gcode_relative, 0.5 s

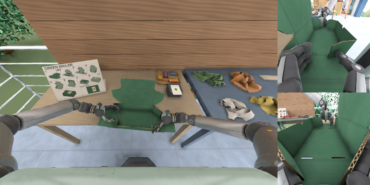R 445 -89 807, 3 99 -11, 100 -3 2, 126, tips 0 -101 126, 23 100 131, 0 93 134, -23 96 133. L 466 176 827, -11 -96 -27, -99 11 -1, 68, tips 0 44 145, 23 -41 147, 0 -42 147, -23 -41 147. Base. Head 0 49. Camera 130 0 1462, 66 0 -75, 0 -100 0

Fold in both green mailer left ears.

T1 G91 G1 X0.4 Y0.5 Z0.5
T1 M100 (thumb) 0.0 0.5 1.0
T1 M100 (middle) 0.0 -1.3 1.3
T2 G91 G1 X43.6 Y69.2 Z-1.1 A-0.2 B0.0 C-12.5 S71.2
